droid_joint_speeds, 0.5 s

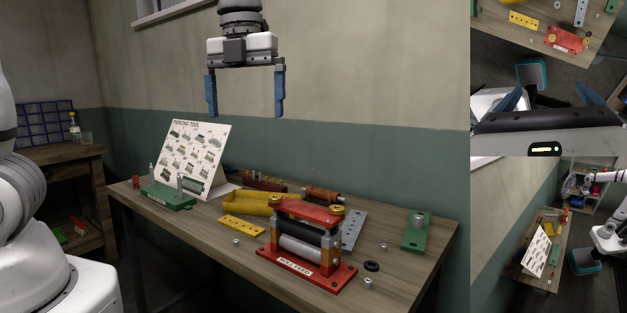R joints 48 -2 111 0 71 -49, 319 -288 351, 0 0 -100, 1 -100 0, 110. Torso joints 541. Base. Camera -161 -467 402, 89 38 -25, 38 -93 -5

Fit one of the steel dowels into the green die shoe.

[-0.04, 0.00, 0.00, -0.01, 0.00, 0.04, 0.00, 0.000, 0.003, 0.000, 0.492]
